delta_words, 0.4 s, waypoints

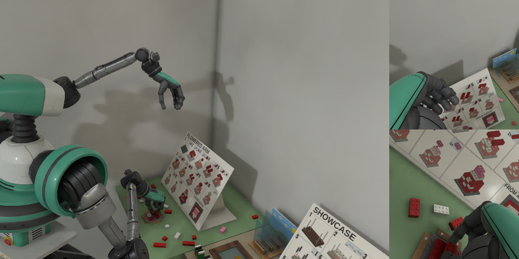R -144 850 1114, 0 100 2, 88 -1 48, 3, tips 15 35 124, 15 61 125, 7 45 62, -10 43 56, -22 41 51. L -79 379 1146, 5 94 -35, -91 -10 -40, 45, tips 15 -17 124, 21 -77 125, 4 -77 125, -13 -77 122, -28 -80 109. Base. Camera 878, 1 38 92, 100 -3 0

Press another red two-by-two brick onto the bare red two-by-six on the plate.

R right 1 down 1 away 1 tipaway 0 open 2t500498500i500502500m500500500r500500500l500500500 L right 0 open 1t500500500i500500500m500500500l500500500 B500500500
